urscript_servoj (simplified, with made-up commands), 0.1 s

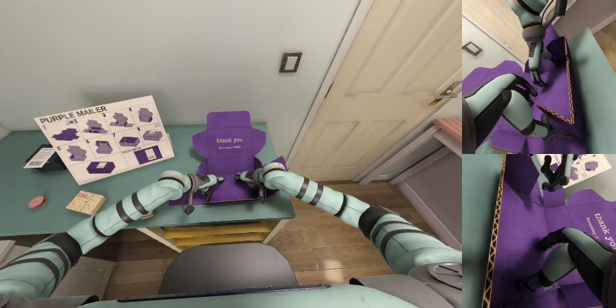R joints 28 38 -51 107 50 -64 26, 408 -87 14, 9 -6 -99, 62 78 1, 65, tips 12 0 104, 17 78 105, 3 78 105. L joints 24 38 -48 116 54 -57 19, 373 45 62, 12 -17 -98, -53 82 -21, 25, tips 13 -13 90, 13 -65 91, 6 -36 62. Torso joints 349. Base. Head -3 49. Camera 85 -3 625, 64 -3 -77, -5 -100 0
right: servoj([0.4950, 0.6616, -0.8971, 1.8619, 0.8793, -1.1176, 0.4462])
right: rq_move(49)
right: set_thumb([0.012, 0.000, 0.104])
right: set_index([0.017, 0.078, 0.105])
right: set_middle([0.003, 0.078, 0.105])
left: servoj([0.4145, 0.6709, -0.8333, 2.0266, 0.9413, -0.9948, 0.3356])
left: rq_move(176)
left: set_thumb([0.013, -0.013, 0.090])
left: set_index([0.013, -0.065, 0.091])
left: set_middle([0.006, -0.036, 0.062])
set_torso([0.349])
set_base([0.000, 0.000, 0.0000])
set_head([-0.0510, 0.8476])

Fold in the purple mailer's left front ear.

right: servoj([0.4914, 0.6563, -0.9040, 1.8410, 0.8727, -1.1041, 0.4333])
right: rq_move(53)
right: set_thumb([0.013, 0.001, 0.104])
right: set_index([0.018, 0.078, 0.105])
right: set_middle([0.003, 0.077, 0.105])
left: servoj([0.4391, 0.6513, -0.8602, 2.0084, 0.9603, -0.9890, 0.3061])
left: set_thumb([0.014, -0.014, 0.090])
left: set_index([0.013, -0.065, 0.092])
left: set_middle([0.005, -0.036, 0.062])
